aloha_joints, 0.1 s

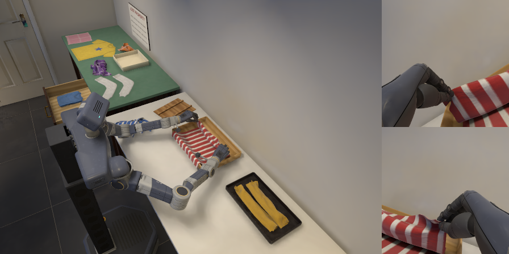R joints 41 76 -104 62 71 18 33, 738 -148 912, 60 56 -57, 67 3 74, 0, tips 14 41 125, 23 49 125, 4 48 126, -13 47 122, -28 49 110. L joints 31 48 -59 76 -16 -29 55, 739 164 913, 74 -4 -67, -67 4 -74, 0, tips 14 -44 125, 23 -47 124, 3 -55 127, -13 -47 122, -27 -48 109. Torso joints 484. Base. Camera -48 -1096 2159, 38 65 -66, 86 -51 0
[0.542, 0.833, -1.033, 1.322, -0.275, -0.510, 0.956, 0.00, 0.014, -0.044, 0.125, 0.023, -0.047, 0.124, 0.003, -0.055, 0.127, -0.013, -0.047, 0.122, -0.027, -0.048, 0.109, 0.708, 1.324, -1.806, 1.080, 1.241, 0.320, 0.571, 0.00, 0.014, 0.041, 0.125, 0.023, 0.049, 0.125, 0.004, 0.048, 0.126, -0.013, 0.047, 0.122, -0.028, 0.049, 0.110, 0.484, 0.000, 0.000, 0.000]

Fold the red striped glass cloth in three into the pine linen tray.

[0.511, 0.869, -1.018, 1.269, -0.319, -0.478, 1.014, 0.00, 0.017, -0.065, 0.118, 0.020, -0.037, 0.121, 0.004, -0.045, 0.122, -0.013, -0.047, 0.122, -0.027, -0.048, 0.109, 0.660, 1.358, -1.838, 1.005, 1.214, 0.380, 0.659, 0.00, 0.016, 0.060, 0.117, 0.020, 0.040, 0.121, 0.004, 0.042, 0.123, -0.013, 0.047, 0.122, -0.028, 0.049, 0.110, 0.485, 0.000, 0.000, 0.000]
